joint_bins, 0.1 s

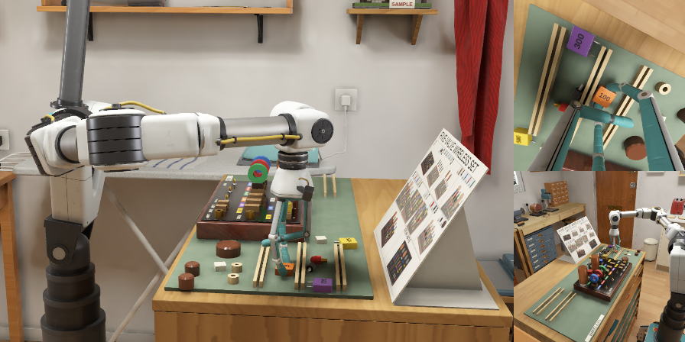R joints 120 56 -109 91 -78 89 40, 570 -285 29, 0 0 -100, -99 11 0, 54, tips 0 54 154, 22 9 204, -21 9 204. Torso joints 238. Base. Camera 610 -1574 527, -8 97 -23, 100 9 1

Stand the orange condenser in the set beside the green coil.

131 128 130 129 129 132 128 57 128 128 128 128 128 128 128 128 128 128 128 128 128
